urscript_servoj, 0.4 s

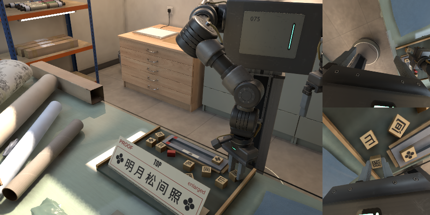R joints 95 -2 -126 78 -55 12 34, 545 -41 38, 0 0 -100, -66 -75 0, 29. L joints 131 20 -127 125 -52 21 -136, 431 173 254, 0 0 -100, 58 -82 0, 110. Torso joints 688. Camera 1316 -33 678, -83 -29 -48, -33 94 0
servoj([1.6557, -0.0413, -2.2053, 1.3641, -0.9569, 0.2052, 0.5971]) # right
rq_move(188) # right
servoj([2.2897, 0.3577, -2.2168, 2.1864, -0.9112, 0.3595, -2.3714]) # left
rq_move(0) # left
set_torso([0.688])

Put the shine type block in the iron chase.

servoj([1.7017, -0.0246, -2.1773, 1.4069, -0.9849, 0.2221, 0.6121]) # right
rq_move(209) # right
